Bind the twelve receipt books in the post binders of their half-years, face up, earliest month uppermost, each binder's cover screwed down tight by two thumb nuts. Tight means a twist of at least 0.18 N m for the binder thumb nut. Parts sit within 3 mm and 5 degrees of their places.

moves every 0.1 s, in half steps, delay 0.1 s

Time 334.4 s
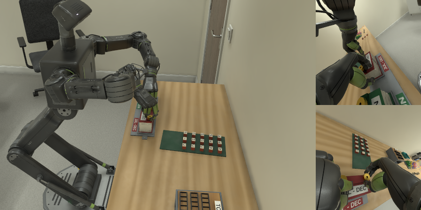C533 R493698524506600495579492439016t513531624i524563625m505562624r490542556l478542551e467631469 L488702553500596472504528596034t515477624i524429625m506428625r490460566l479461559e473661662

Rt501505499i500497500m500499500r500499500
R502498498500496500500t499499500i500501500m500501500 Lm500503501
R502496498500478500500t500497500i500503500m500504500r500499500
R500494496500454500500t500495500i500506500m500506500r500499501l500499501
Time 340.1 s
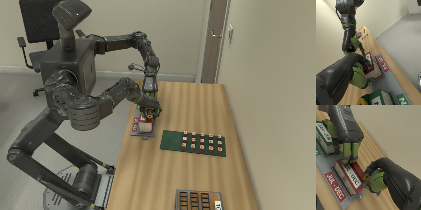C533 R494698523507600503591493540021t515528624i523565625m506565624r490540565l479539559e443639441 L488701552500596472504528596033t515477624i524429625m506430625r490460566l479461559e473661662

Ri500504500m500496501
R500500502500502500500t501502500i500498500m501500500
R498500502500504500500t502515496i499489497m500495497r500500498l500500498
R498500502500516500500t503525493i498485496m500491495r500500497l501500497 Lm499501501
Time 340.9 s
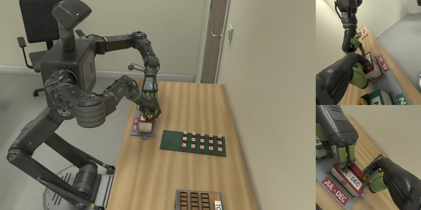C533 R494698523507600502598493517017t513530623i525562625m506561624r490540563l479539557e448638445 L488702553500596472504528596033t515477624i524429625m506429625r490460566l479461559e473661662

R500500500498570500500t507521493i497489496m500491497r500500497l500500498
R500500498498572500500t509525491i497487496m500490496l500500498e560482573
R500500498498568500500t511528489i497486495m500489495r500501497l500501498 Lm501502501
R500498500498558500500t513529488i497485494m500488494l500501498
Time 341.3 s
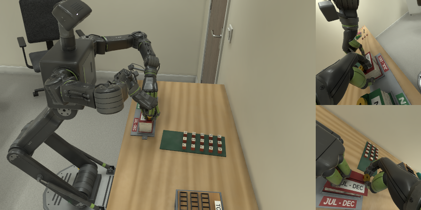C533 R494698523507600498594493467015t509531623i524561625m506560624r490540559l479540554e461633459 L488701553500596472504528596033t515477624i524429625m506429625r490460566l479461559e473661662

R500498500500544500500e526488547
R500498500500524500500t516528489r500501499l500501499
Lm500501501
R500498502t517528488i497485494m499490495r499501499l500501499
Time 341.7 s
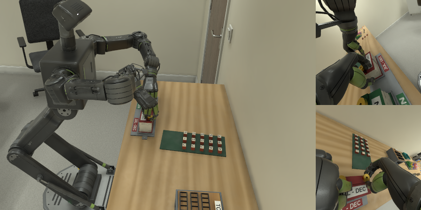C533 R494698523506600495579492440012t507532622i524560625m507558623r490541557l478541552e467631468 L488701553500596472504528596033t515477624i524429625m507429625r490460566l479461559e473660662

hold
Rt514521493i497488496m499493497r500501499
Rt505507499i499496499m500498499r501500500
R502496502502498500500t500499500i500501500m500501500l500500501
R502494502502480500500t500497500i500503500m501503500
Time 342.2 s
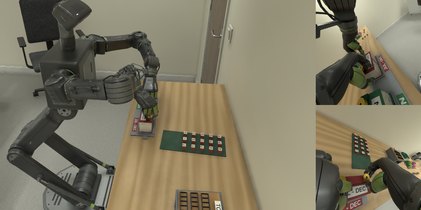C533 R494698523506600495579492439013t508532623i524561625m506559623r490542556l478542551e467631468 L488702553500596472504528596033t515477624i524429625m507429625r490460566l479461559e473660662

R500492502502456500500t500495500i500505500m501505500e470494459 Lm499501501
R500492500500430500500t505492501i499509500m500510501r499499502l501498502e449498432
R500494500500414500500t508493501i499507500m499510501r499499506l501497505e432512411
R498496498502406500500t506496501m499506501r500499505
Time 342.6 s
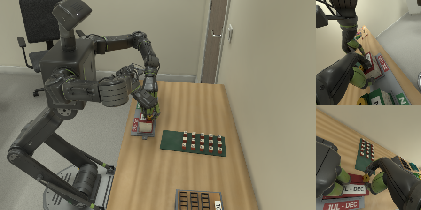C533 R494697523507600497593492465025t508526623i524566625m507565624r491541557l478541552e462631460 L488702553500596472504528596034t515477624i524429625m506428625r490460566l479461559e473661662

R498496498502406500500t503500501
R500500500502422498500r500500502l500500502
R500502500502442498500t501501500e450516460
R500502502502468500500r500500502l500500502 Lm500501502
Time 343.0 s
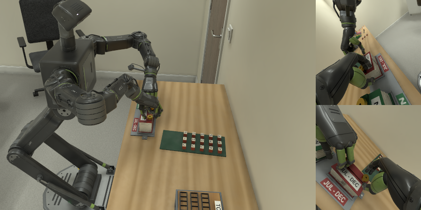C533 R494697523507600501596493527033t514522624i524571625m506571625r491540562l479539557e446637444 L488702552500596472504528596033t515477624i524429625m506429625r490460566l479461559e473661662

R500498502502488500500r500500502
Rr500500502l501500502 Lm501501502
Rr500500502
Rt500505500i500495500m500495500
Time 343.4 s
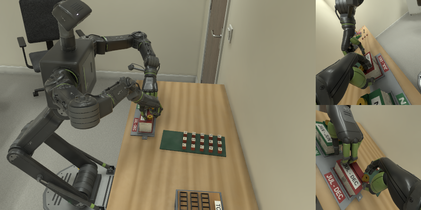C533 R494697523507600503591492541033t515523624i524571625m506571625r490540565l479539559e442637441 L488701553500596472504528596033t515477624i524429625m506429625r490460566l479461559e473661662

R498500500t500511500i500489500m500489500
R496502500500502500500t500503500i500497500m500497500
R498502500t501507498i500499499m500499499r500500499l500500499
R500502502500502500500t502518494i499495497m500496497r500500497l500500497
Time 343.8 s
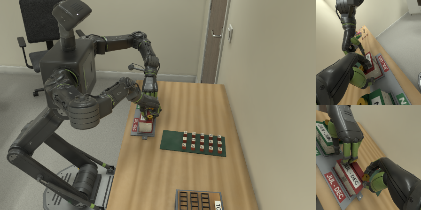C533 R494698523507600503591492540022t515528624i524565625m506564625r490540566l479539560e442638441 L488701553500596472504528596033t515477624i524429625m507429625r490460566l479461559e473661662

R500500502500504500500t504529489i498488496m499489495
Rt503526490i498490497m499491496r500500497l501500497
R502498502500502500500t505527489i498488496m500491496r500500497l501501497 Lm500500501
R502498502500504500500
